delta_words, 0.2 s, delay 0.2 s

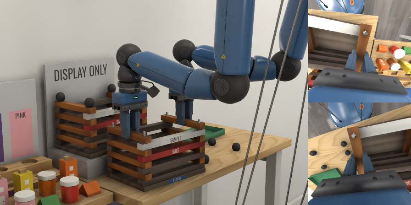R 96 364 1536, 0 100 0, -75 0 -67, 23. L -72 364 1385, 0 100 0, -75 0 -67, 23. Base. Camera 1323, 0 19 98, 100 1 0

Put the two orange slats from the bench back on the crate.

R down 4 open 23 L down 4 tipaway 0 open 23 B500500500
